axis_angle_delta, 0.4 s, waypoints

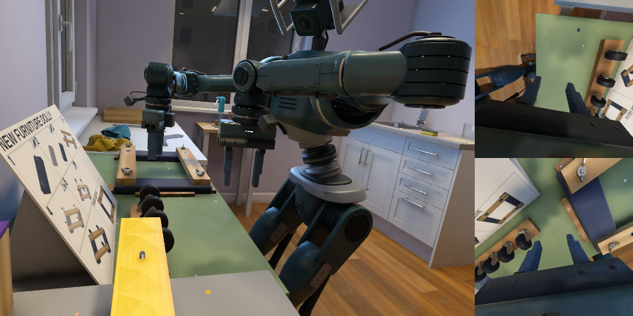R 467 -21 154, 0 -1 -100, -36 -93 1, 49. L 314 262 170, 0 1 -100, 99 -15 0, 49. Base. Camera 542 867 370, -32 -92 -23, -95 31 11

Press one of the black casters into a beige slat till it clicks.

right position: 2.3 7.3 0.3; rotation: 0.00 -0.02 1.00 16.8
base: 0.0 0.0 0.0
